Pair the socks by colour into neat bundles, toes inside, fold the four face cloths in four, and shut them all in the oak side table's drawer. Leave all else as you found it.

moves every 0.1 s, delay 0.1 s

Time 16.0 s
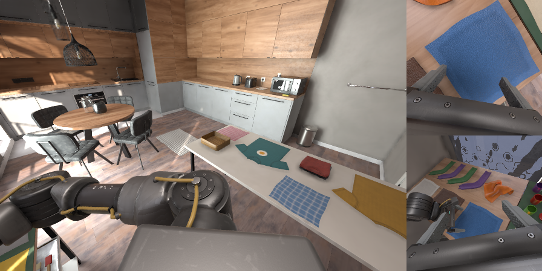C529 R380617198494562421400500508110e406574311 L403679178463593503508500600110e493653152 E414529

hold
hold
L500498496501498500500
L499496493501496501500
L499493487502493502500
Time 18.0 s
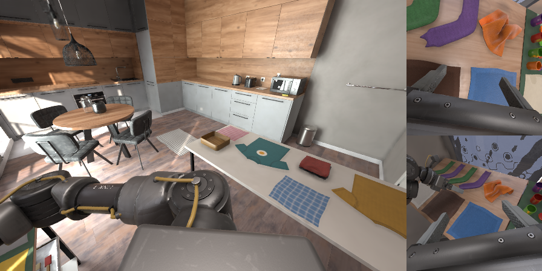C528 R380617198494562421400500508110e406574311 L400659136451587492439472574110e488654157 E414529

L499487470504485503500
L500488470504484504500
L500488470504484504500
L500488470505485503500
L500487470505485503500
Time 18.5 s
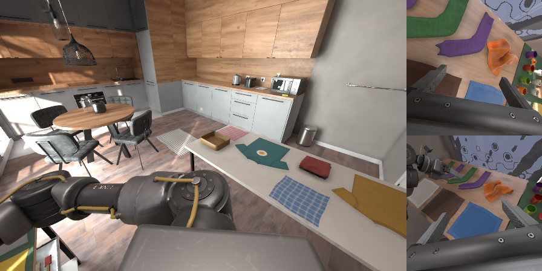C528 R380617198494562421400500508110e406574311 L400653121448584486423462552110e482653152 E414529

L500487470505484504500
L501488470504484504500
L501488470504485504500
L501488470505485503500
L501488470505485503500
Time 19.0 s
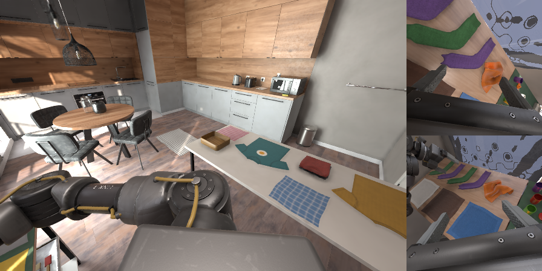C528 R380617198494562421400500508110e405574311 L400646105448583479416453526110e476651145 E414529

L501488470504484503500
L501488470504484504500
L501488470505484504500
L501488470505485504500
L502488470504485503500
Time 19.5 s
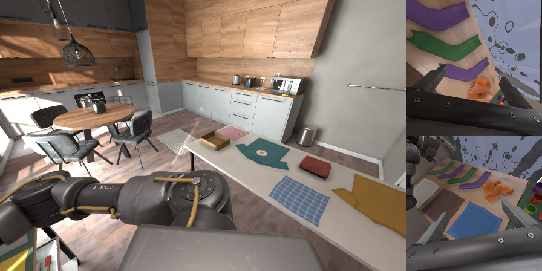C528 R380617198494562421400500508110e405574311 L400640090450582472415447498110e471648135 E414529

L502488470504485503500
L502489470505484504500
L502489470505484504500
L502489471504485504500
L502489470504485504500
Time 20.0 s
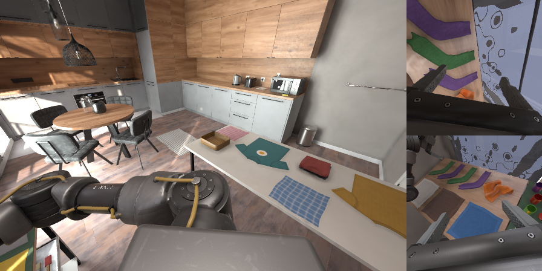C528 R380617198494562421400500508110e406574311 L401635075453581465423443470110e467644125 E414529

L502489470505485503500
L503489471505485503500
L503490474504486503500
L502492479503488503500
L502494484502492502500
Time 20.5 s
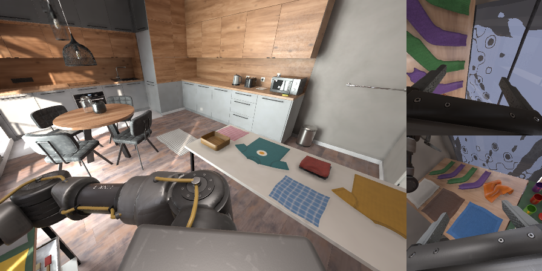C528 R380617198494562421400500508110e406574311 L402629060458582461437442447110e464638115 E414529

L501496490501495501500
L501498495501497501500
hold
hold
hold
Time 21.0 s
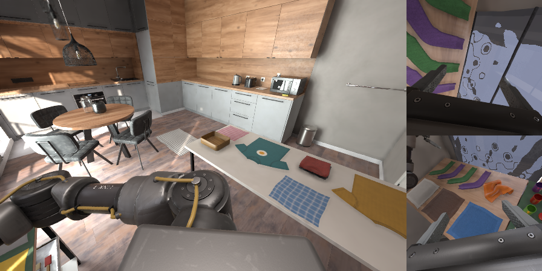C528 R380617198494562421400500508110e406574311 L402628056459582459442442442110e464637114 E414529

E505501
E520503
E544507
E572512
E600517
E625521
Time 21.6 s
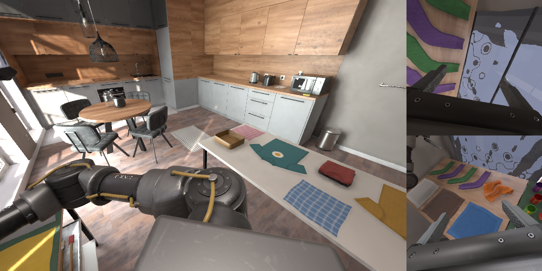C530 R376616221479562424404500527110e423574327 L371627078452582468432442454110e442636122 E425530

E646524
E661527
E672529
E676530
E675529
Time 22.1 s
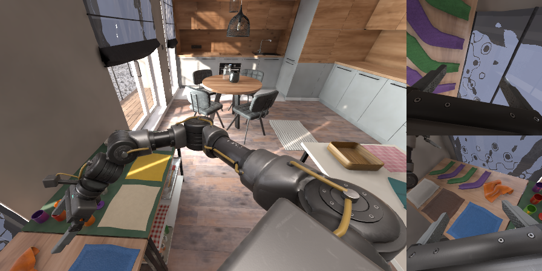C538 R409613312431562463453500588110e518571351 L302624216444582512420442517110e383633195 E471538

E668528
E656526
E637523
E614519
E587515
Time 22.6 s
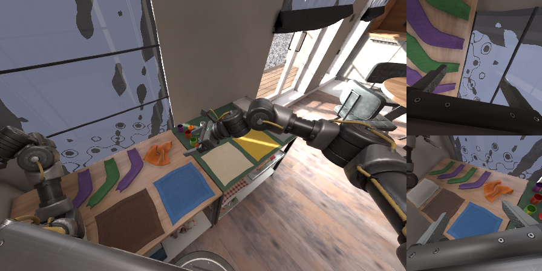C546 R500610352426562527534500594110e602568297 L357622367472582550459442571110e396630293 E520546

E557510
hold
hold
hold
hold
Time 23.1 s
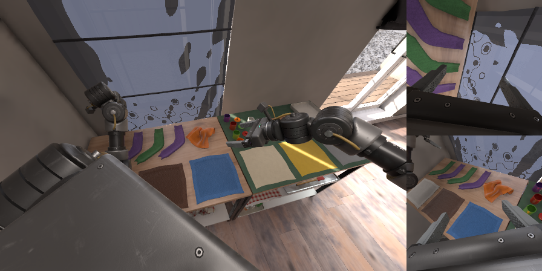C549 R530609348435562545557500582110e615567269 L396621399485582556479442579110e415629317 E534549

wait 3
R500501500 L500501500
R500505500e500506500 L500505500e497505500
R500512500e500512500 L500512500e497511500
R500518500e500518500 L500518500e498518500
R500523500e500522500 L500523500e501522499
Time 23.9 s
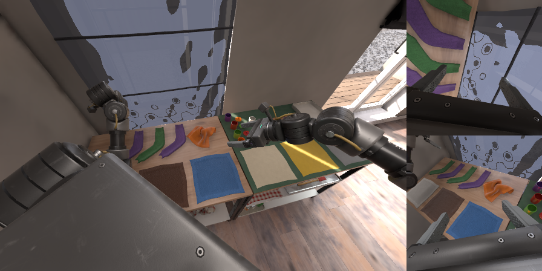C549 R531609348435562545557500582110e615567269 L397621399485582556479442579110e415629317 E534549

R500528500e500527499 L500528500e504525498
R500526499e500525499 L500526500e503524498
R500522500e500522500 L501522500e501522499
R500521500e500521500 L501521500e500521500
R500520500e500521500 L500520499e499521500
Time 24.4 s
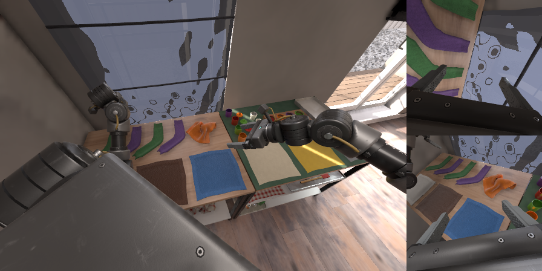C549 R531611348435562545557500582110e615569268 L397623399485582556479442579110e416631316 E534549

R500520499e500521500 L500520500e499521500
R500521499e500521500 L500521500e500522500
R500522500e500522500 L500522500e500522500
R500522500e500522500 L500522499e500522500
R500520500e500521500 L500520500e499521500
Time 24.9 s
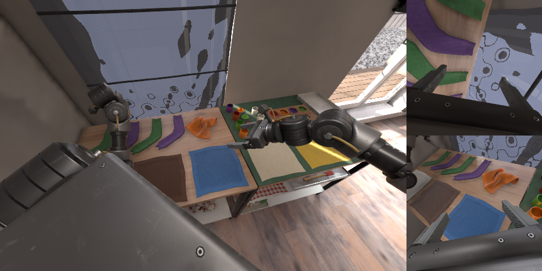C549 R530611348435562545557500582110e615569268 L397623399485582556479442579110e416631316 E534549

R500521499e500522500 L500521500e500522500
R501521500e500521500 L500521500e499522500
R500522500e500522500 L500522499e500523500
R500521500e500521500 L500521500e499522500
R500517500e500519500 L500517500e497520502
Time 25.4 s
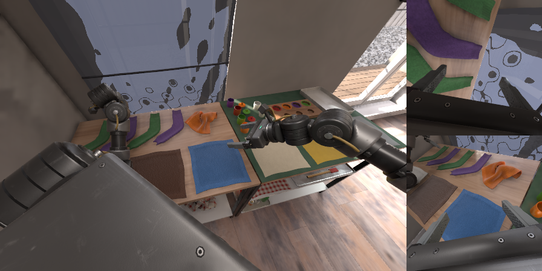C549 R530611348435562545557500582110e615569268 L397622399485582556479443579110e416631316 E534549

R500512500e501514500 L500512500e496515502
R500505500e500507500 Le498508501
hold
hold
hold
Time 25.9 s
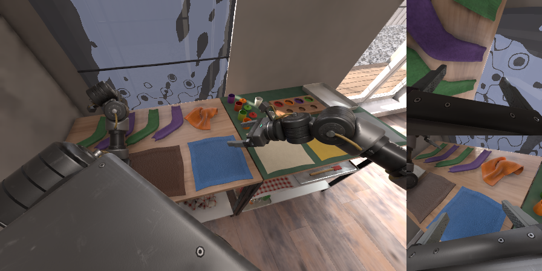C549 R530609348435561545557500582110e615567268 L397620399485582556479442579110e415629317 E534549

hold
hold
L498502503498500500496
L497503506495501499486
L494506511492501498500
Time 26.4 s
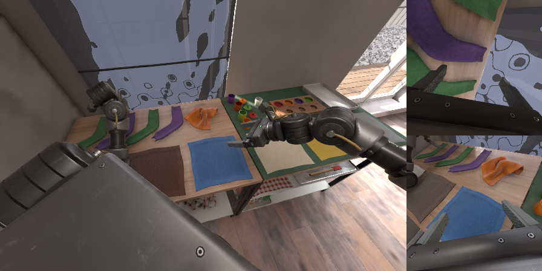C549 R530609348435562545557500582110e615567269 L396621400486584553479445581096e415628319 E534549

L493510514489501497486
L491514517487501497500
L490517518485501497485
L490519517484501497500
L492521515483501496491
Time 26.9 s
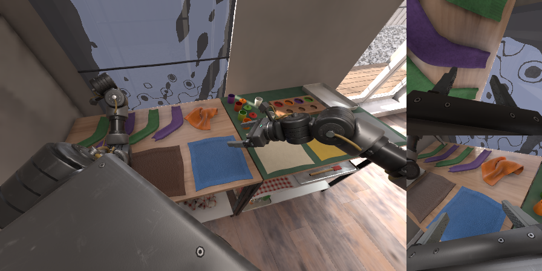C549 R530609348435562545557500582110e615567268 L392629409491594532478467592068e415619331 E534549

L493522513483501496500
L493523510484501496500
L495523507486501496500
L497521505489500497500
L498517504492500498500
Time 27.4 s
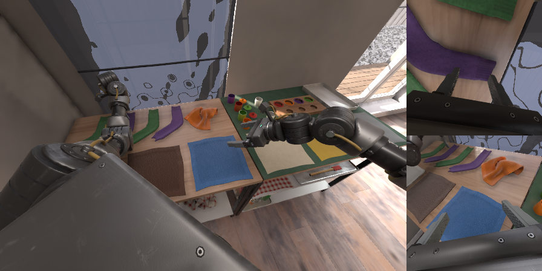C549 R531609348435562545557500582110e615567268 L389641414499600505478495597060e416607343 E534549

L499512502495500499497
L500506501497500499500
L500502500
hold
hold
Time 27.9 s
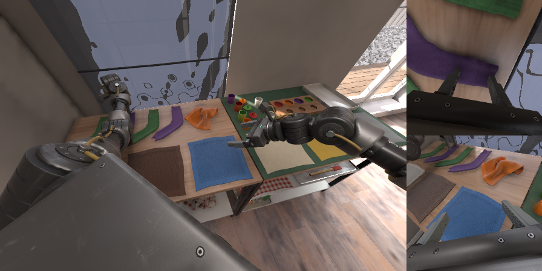C549 R530609348435562545557500582110e615567268 L388644414500600500478500598057e417604345 E534549

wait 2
L500502500
L500504500
hold
L500501500
hold
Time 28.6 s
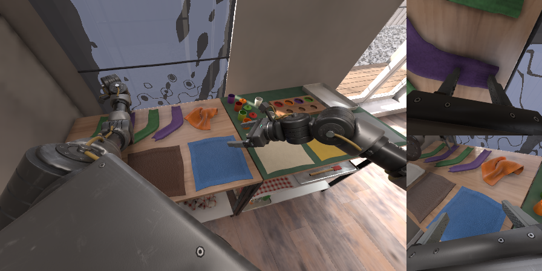C549 R530609348435562545557500582110e615567268 L388645414500600500478500598057e417604345 E534549

hold
L500501499
L500503499
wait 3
L501500500
L500501500
hold
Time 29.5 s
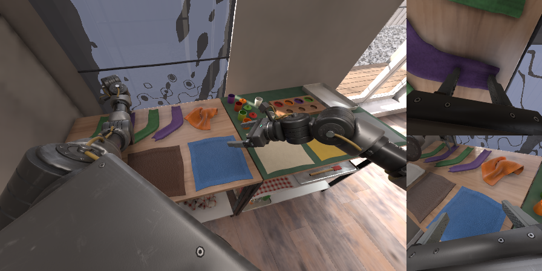C549 R530609348435562545557500582110e615567268 L389646414500600500478500598057e417605345 E534549

L500501500
hold
hold
L500501500
L500502500
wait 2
L500501500500500500490
L500501500500500500490
L500501500500500500490
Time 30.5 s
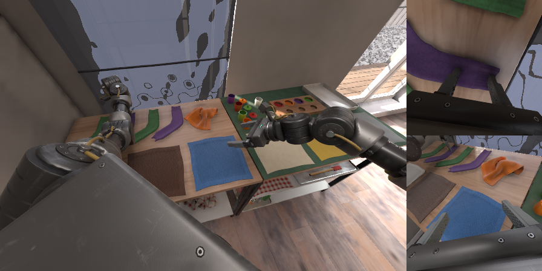C549 R530609348435562545557500582110e615567269 L388647414500600500478500598053e417605345 E534549

L500501500500500500496
L500501500500500500503
hold
L500501500500500500490
L500501500500500500490
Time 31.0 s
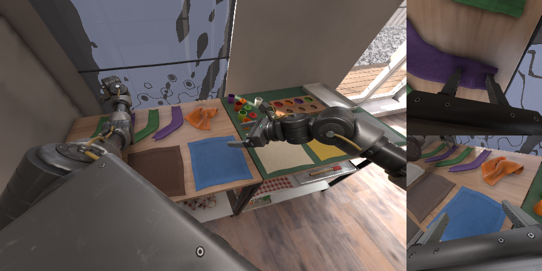C549 R530609348435562545557500582110e615567269 L388647414500600500478500598046e417605345 E534549

L500501500500500500496
L500501499500500500503
L500501499500500500490
L500501500500500500490
L500501500500500500490
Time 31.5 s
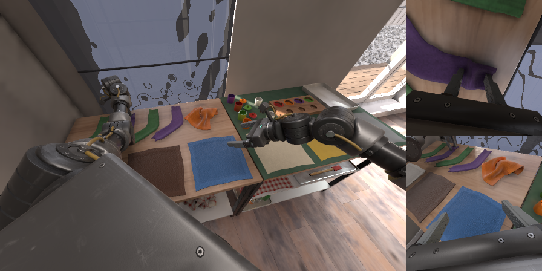C549 R530609348435562545557500582110e615567269 L388647414500600500478500598036e417605345 E534549

L500501500500500500490
L500501500500500500503
hold
hold
hold
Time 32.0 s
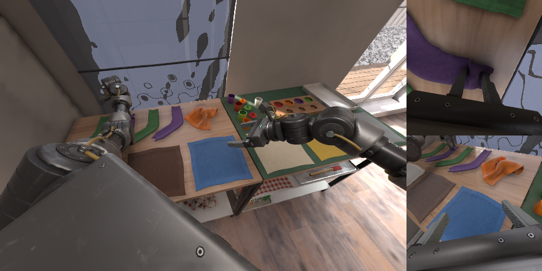C549 R530609348435562545557500582110e615567269 L388647414500600500478500598036e417605345 E534549

L500501500500500500490
L500501500500500500490
hold
L500501500499500500503
L500501500499500500493
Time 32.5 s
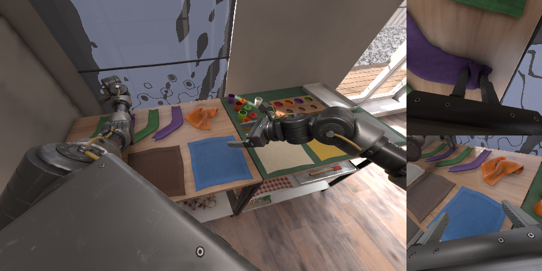C549 R530609348435562545557500582110e615567269 L388647414500600500478500598029e417605345 E534549

L500501500500500500490
L500501500500500500490
hold
hold
L500501500500500500503
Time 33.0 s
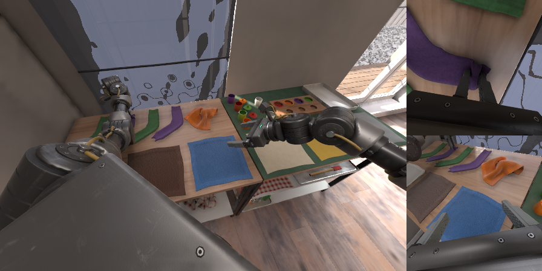C549 R530609348435562545557500582110e615567269 L388647414500600500478500598019e417604345 E534549

L500501500500500500493
L500501499500500500490
hold
hold
hold
L500501500500500500494
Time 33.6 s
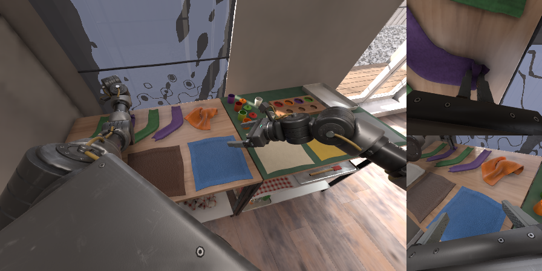C549 R530609348435562545557500582110e615567269 L388647414500600500478500598012e417605345 E534549

L500501500500500500494
hold
hold
hold
L500501500500500500490
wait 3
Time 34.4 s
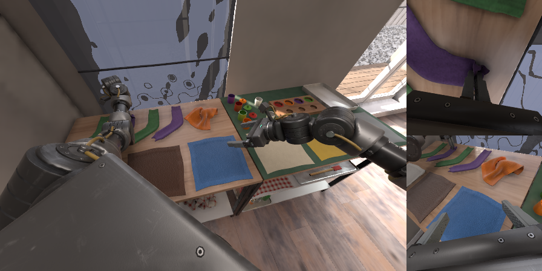C549 R530609348435562545557500582110e615567269 L388647414500600500478500598004e417605345 E534549

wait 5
L500502500
R500497500e500497500 Le501498500
R500493500e500492500 Le502494500
R500488500e500488500 Le503491499
R500485500e500485500 Le504488499
R500483500e500483500 Le504486499
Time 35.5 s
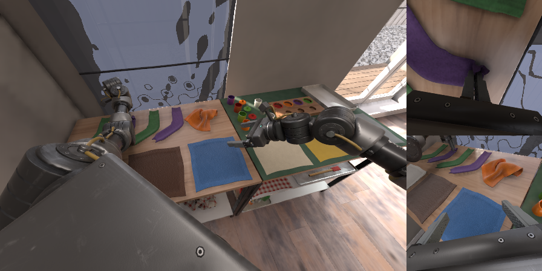C549 R531609348435562545557500582110e615567269 L388651414500600500478500598004e418606345 E534549

R500481500e500481500 Le505483500
R500480500e500480500 Le505482500
R500479500e500479500 Le504481500
R500480500e500479500 Le504480500
R500481500e500480500 Le503480501
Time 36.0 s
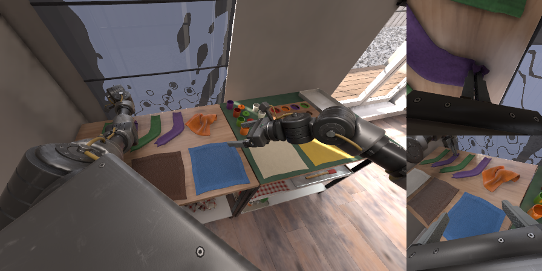C549 R531609348435562545557500582110e615567269 L388661414500600500478500598004e420606345 E534549

R500483500e500482500 Le503481501
R500485501e500485500 Le502484501
R500487501e500488500 Le501487501
R499491500e500492500 L500501500
R499495500
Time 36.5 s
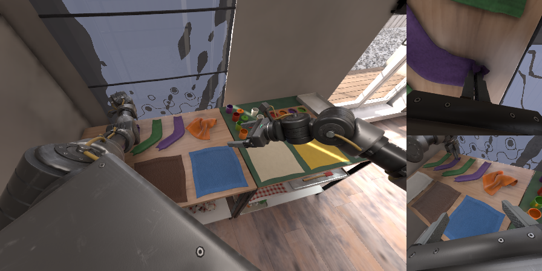C549 R531609348435561545557500582110e615567269 L388669414500600500478500598004e421606345 E534549

hold
hold
hold
L500499499501500500500
L499496497503500501500
L499491493505499501500
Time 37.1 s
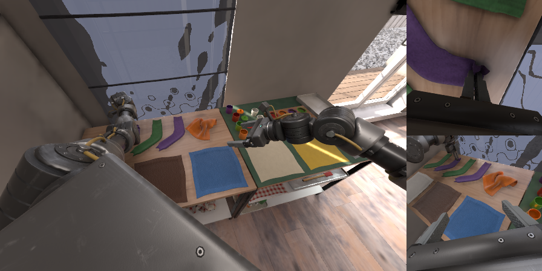C549 R530609348435562545557500582110e615567268 L388668414500600501478499598004e421609344 E534549

L499485490506498501500
L498481487508498502500
L498479486509498502500
L498478485510498502500
L497478485510498502500
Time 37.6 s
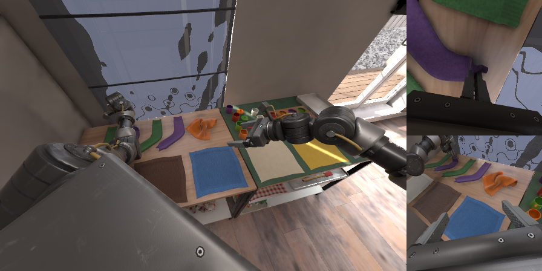C549 R530609348435562545557500582110e615567268 L388660408496599515475485596004e421621332 E534549

L497478484510498502500
L496478484510497502500
L496478484510497502500
L496478484510498502500
L497478485510498502500
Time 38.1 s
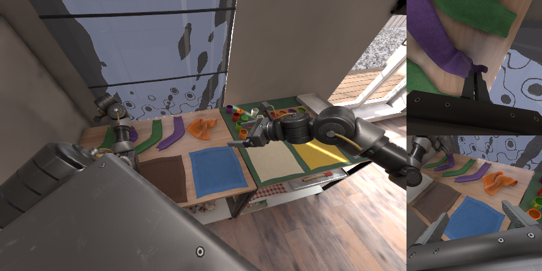C549 R530609348435562545557500582110e615567268 L386649400492594532472467590004e421629320 E534549

L497477486510498502500
L498477487510498502500
L499476488510498502500
L500476489510498502500
L501476490509498502500
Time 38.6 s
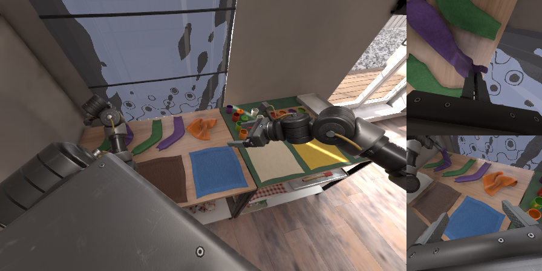C549 R530609347435562545557500582110e615567268 L385637393488587548471450582004e421633313 E534549

L503475491509498501500
L504475491509498501500
L505475492509498501500
L506475493509499501500
L507473494509499501500
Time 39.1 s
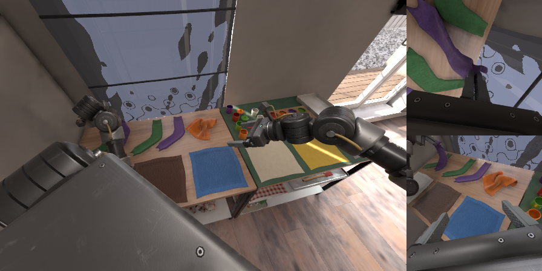C549 R530609348435562545557500582110e615567268 L386624389484577561469437571004e422635310 E534549

L507473494509498501500
L508472495509498501500
L509473496509499500500
L509475497508499500500
L508479498507499501500
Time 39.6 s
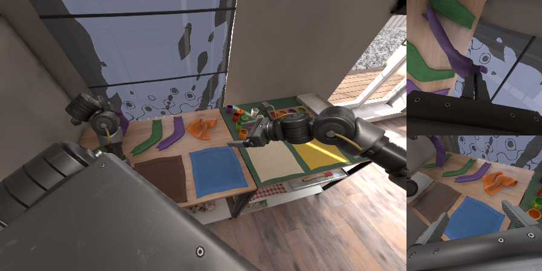C549 R530609348435562545557500582110e615567269 L390610386482567572468427560004e421635309 E534549

L506484499505499501500
L504490499503499500500
L502495499
L501498500501500500500
hold
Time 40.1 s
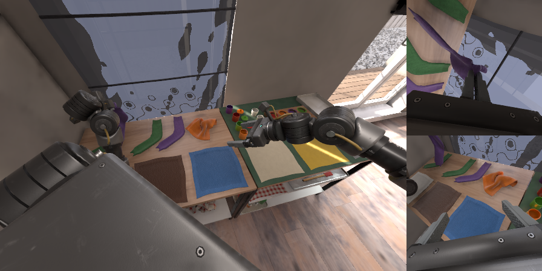C549 R530609347435562545557500582110e615567268 L393604385480562576468423555004e419635309 E534549

hold
hold
hold
hold
hold
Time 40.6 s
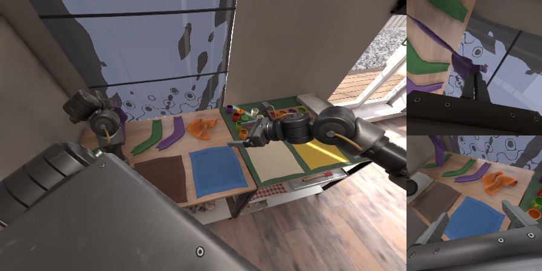C549 R530609347435562545557500582110e615567268 L393604385480562576468423555004e420635309 E534549

hold
hold
hold
hold
hold
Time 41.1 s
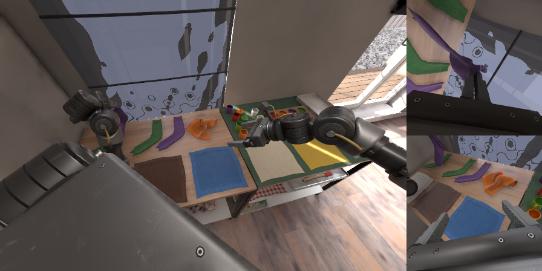C549 R530609347435562545557500582110e615567268 L393604385480562576468423555004e420635309 E534549

hold
hold
hold
hold
hold
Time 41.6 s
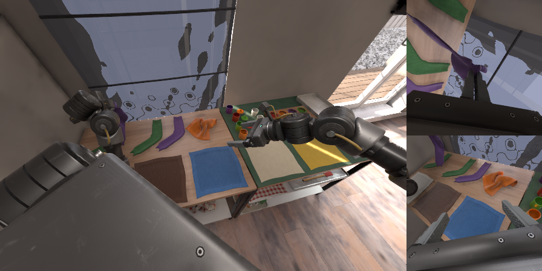C549 R530609347435562545557500582110e615567268 L393604385480562576468423555004e420635309 E534549

hold
hold
hold
hold
hold
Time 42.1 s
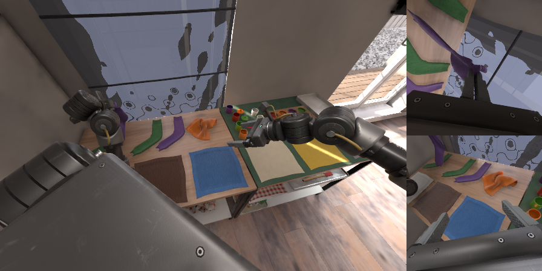C549 R530609347435562545557500582110e615567268 L393604385480562576468423555004e420635309 E534549

hold
hold
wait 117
R500501500e500499500 Le504499498
Re500498499 Le508497496
Re499497499 L500501500e511495495
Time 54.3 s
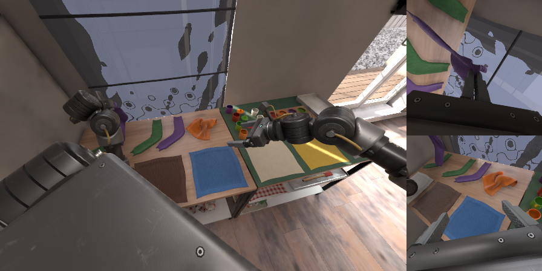C549 R530610348435562545557500582110e615567268 L393605385480562576468423555004e421635309 E534549

Re499496499 Le514493494
Re499494498 Le518491494
Re498493498 Le521488495
Re498493498 Le524486496
Re498493498 Le528484498
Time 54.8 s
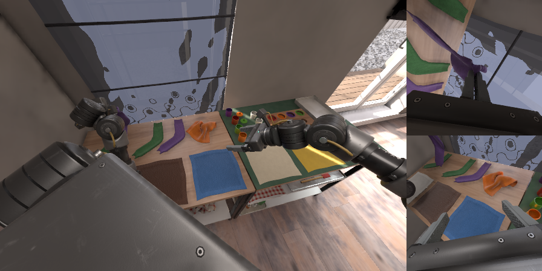C549 R530618348435562545557500582110e614572268 L393613386480562576468423555004e430637307 E534549

Re497492498 Le530482501
Re497492498 L500500499e532481504
Re497491498 Le532479507
Re497492498 L500500500e531478510
Re497493498 Le529478511
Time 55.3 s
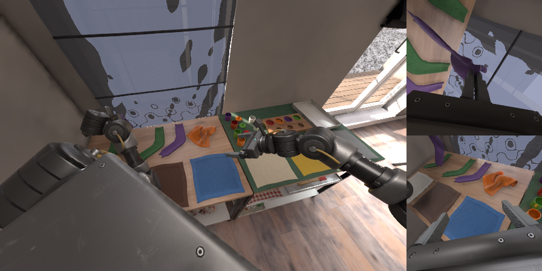C549 R530629348435562545557500582110e613579267 L393624385480562576468423555004e447638310 E534549

Re498495498 L500500500e524481511
R501499500e499496499 Le518485509
Re499497499 L500499499e511490506
Le505495503
hold
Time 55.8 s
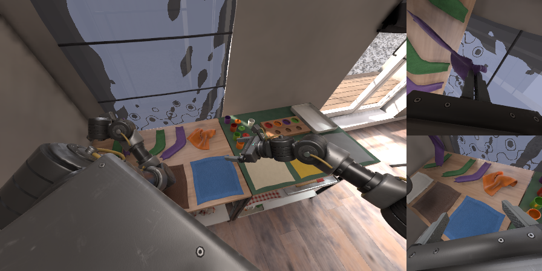C549 R531634348435562545557500582110e612582266 L393630385480562576468423555004e455636314 E534549

L500500500
hold
hold
L500499500
R500500499
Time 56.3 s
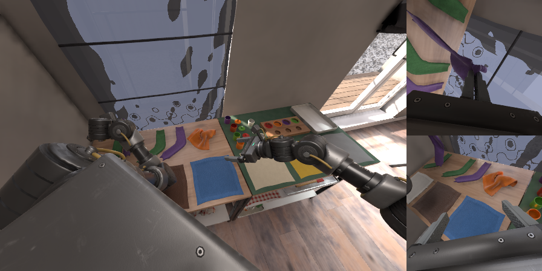C549 R531634348435562545557500582110e612583266 L393630385480562576468423555004e455636314 E534549

hold
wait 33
L503499500500501501500
L506499499500502501500
L511499498500504501500
L515498497499506501500
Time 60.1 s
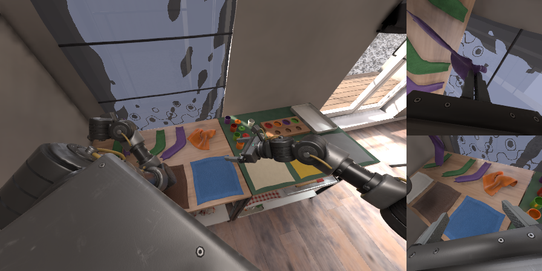C549 R531634347435562545557500582110e612583266 L394630385481562576470422555004e456637312 E534549

L520498497498508502500
L522498496498509503500
L523497496499509503500
L523498496499509503500
L523498496498509503500
